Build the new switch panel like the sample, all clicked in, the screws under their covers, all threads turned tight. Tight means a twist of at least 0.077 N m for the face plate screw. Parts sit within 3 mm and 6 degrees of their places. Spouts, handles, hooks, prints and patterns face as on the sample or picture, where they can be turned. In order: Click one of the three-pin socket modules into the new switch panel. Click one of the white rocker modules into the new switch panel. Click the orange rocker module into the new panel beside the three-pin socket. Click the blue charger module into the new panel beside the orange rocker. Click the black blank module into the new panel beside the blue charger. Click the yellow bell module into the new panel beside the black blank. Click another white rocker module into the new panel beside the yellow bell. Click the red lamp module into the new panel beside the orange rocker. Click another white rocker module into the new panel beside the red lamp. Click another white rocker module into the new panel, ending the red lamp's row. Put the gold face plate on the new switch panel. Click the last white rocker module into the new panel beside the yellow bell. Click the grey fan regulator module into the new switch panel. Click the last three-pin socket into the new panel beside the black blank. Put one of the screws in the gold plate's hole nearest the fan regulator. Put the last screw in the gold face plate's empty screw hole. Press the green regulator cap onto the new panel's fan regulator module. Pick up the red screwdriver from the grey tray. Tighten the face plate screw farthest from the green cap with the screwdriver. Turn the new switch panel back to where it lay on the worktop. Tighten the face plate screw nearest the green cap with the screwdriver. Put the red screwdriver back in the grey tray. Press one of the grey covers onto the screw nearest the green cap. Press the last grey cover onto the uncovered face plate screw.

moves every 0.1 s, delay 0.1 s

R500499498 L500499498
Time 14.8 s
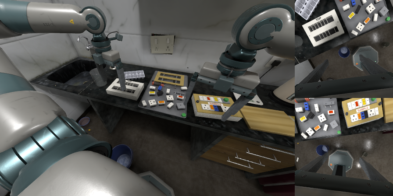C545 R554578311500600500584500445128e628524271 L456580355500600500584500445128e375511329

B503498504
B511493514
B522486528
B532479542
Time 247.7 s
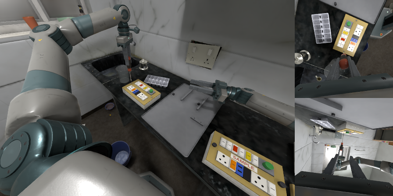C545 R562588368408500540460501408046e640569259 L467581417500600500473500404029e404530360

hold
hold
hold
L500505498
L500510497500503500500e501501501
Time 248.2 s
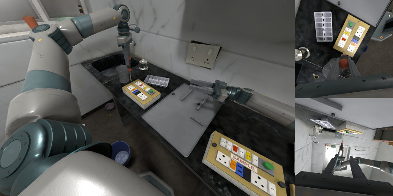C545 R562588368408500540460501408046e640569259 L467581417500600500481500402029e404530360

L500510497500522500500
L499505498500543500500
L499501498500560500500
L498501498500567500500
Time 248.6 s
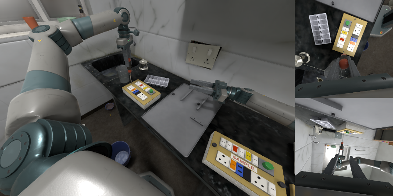C545 R562588368408500540460501408046e640569260 L467583417500600500462500408029e404531360

L498501498500569500500e502503502
L498502499500570500500
L499502499500570501500
L499502499500570501500
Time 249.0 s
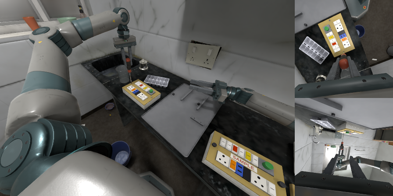C545 R562588368408500540460501408046e640569260 L466583417501600501408501461029e403532360

L499502500500570501500e505501503
L499502500499570501500
L499502500500570501500
L499502500500570501500
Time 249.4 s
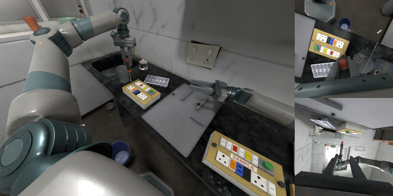C545 R562588369408500540460501408046e640569260 L466583417501600500408500539029e403532360

L500502500500570501500
L500502500500570501500
L500502500500571501500e505501503
L500502500500571501500
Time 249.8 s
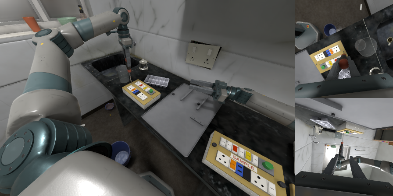C545 R562588369408500540460501408046e640569260 L466583417501600500464500593029e404534361

L501502500500570501500
L501502500500570501500
L501502499500570501500
L501502499500570501500e504502502
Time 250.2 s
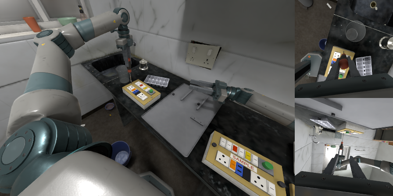C545 R562588369408500540460501408046e640569260 L466584418501600500542500591029e404534361

L501502498500570501500
L501502498500570501500
L501502498500570500500
L501502498500567500500e504500502
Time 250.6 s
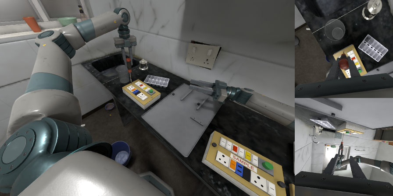C545 R562588369408500540460501408046e640569260 L467584418500600500591500542029e405535362

L501502498500548500500
hold
L500502498500510500500
hold
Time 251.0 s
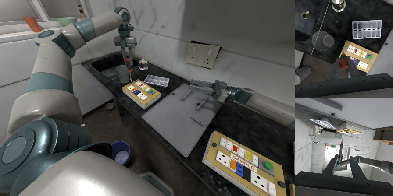C545 R562588369408500540460501408046e640569260 L467583418500600500596500474029e405535362

L500502499500501500500
hold
L500499499500497500500
L500493499500491500500
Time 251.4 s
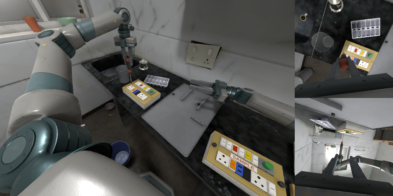C545 R562588369408500540460501408046e640569260 L467583418500600500596500471029e405535362

L500491499500477500500
L500490499500459500500
L500494499500444501500
L499496499500436500500
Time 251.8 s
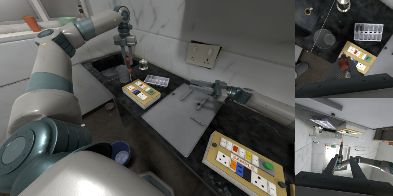C545 R562588368408500540460501408046e640569259 L467582417500600500600500493029e405534361

L499498499500433500500
L498499499500432500500e501497500
L498499498500432500500
L499498498500432500500
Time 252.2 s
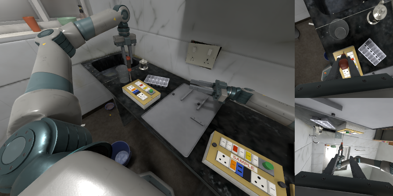C545 R562588368408500540460501408046e640569259 L466581418500600500578500563029e405534361

L499498497501432500500
L499499497500432500500e501498500
L499499497500432500500
L499498497500432500500
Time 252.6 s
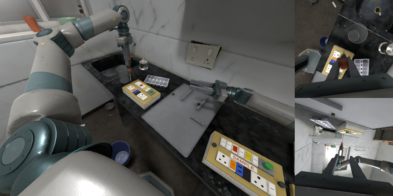C545 R562588368408500540460501408046e640569259 L466582417500600500511500599029e404533361

L500498497500432500500
L500498497500432500500e502496500
L500498497500432500500
L501498497500432500500
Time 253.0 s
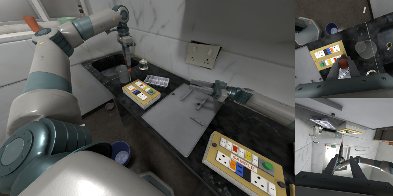C545 R562588368408500540460501408046e640569259 L466582417500600500438500578029e404533360

L501498497500432500500
L502499497500432500500e504495501
L502499497500432500500
L502499497500432500500
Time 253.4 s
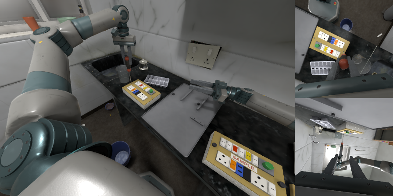C545 R562588368408500540460501408046e640569259 L466581417500600500401500511029e404531360

L501498497500432500500
L501498498500432500500
L501498499500432500500
L502498499500432500500e506495502
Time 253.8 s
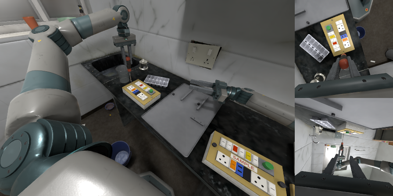C545 R562588368408500540460501408046e640569259 L466581416500600500416500446029e403530360

L502499499500443500500
L502498498500464500500
hold
L500498498
